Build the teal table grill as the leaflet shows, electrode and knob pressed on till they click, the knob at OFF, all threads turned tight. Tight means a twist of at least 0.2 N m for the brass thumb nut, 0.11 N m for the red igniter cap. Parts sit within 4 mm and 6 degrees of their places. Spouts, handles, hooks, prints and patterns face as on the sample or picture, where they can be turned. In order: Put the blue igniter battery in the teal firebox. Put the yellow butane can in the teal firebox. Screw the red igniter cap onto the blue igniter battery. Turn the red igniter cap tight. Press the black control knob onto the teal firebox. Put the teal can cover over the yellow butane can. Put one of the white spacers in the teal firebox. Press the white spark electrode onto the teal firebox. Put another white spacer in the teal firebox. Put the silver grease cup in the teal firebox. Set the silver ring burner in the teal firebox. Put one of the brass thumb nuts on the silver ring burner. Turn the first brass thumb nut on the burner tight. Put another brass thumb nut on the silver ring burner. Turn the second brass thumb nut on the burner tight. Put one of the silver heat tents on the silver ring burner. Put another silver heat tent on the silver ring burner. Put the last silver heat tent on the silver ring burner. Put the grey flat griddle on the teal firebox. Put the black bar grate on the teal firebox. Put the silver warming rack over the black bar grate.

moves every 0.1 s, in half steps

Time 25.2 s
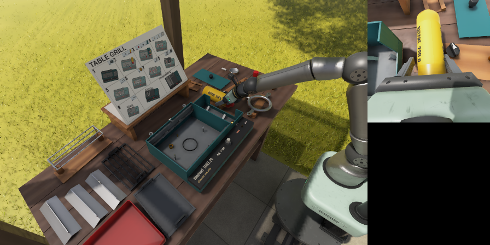C548 R538687453451575544566499575076e633598384

R495502506479502478500
R492502507471500467500
R490504507465500460500
R490502507461500456500
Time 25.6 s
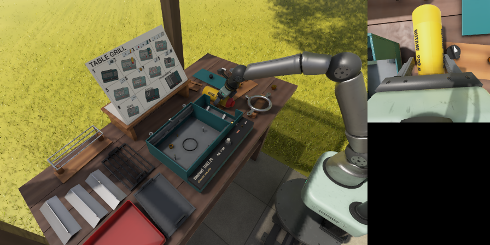C548 R536688455473593525567500574076e629605396

R493502506463498457500
R496500505468498464500
R497498503477500472500
R498498504485500480500
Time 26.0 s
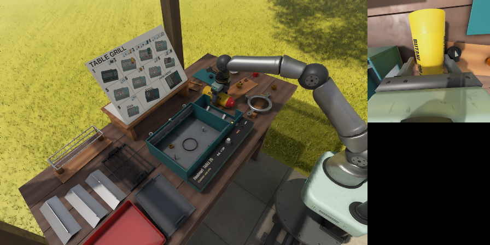C548 R535688456497600503566500575076e616621407

R499500502492500490460
R500500500497500497460
R501500498499500497460
R500500500500500500490
